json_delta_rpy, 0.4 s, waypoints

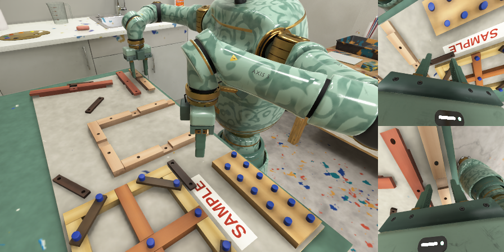R 408 -278 48, 1 0 -100, -99 -17 -1, 46. L 382 321 110, 0 0 -100, 40 92 0, 46. Base. Camera 555 671 454, -31 -74 -60, -93 37 1

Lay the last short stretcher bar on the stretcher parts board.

{"right": {"position": {"x": -2.2, "y": 0.4, "z": -26.0}, "rotation": {"roll": -0.2, "pitch": 0.6, "yaw": 0.0}}, "left": {"position": {"x": 0.1, "y": -0.1, "z": -0.1}}}
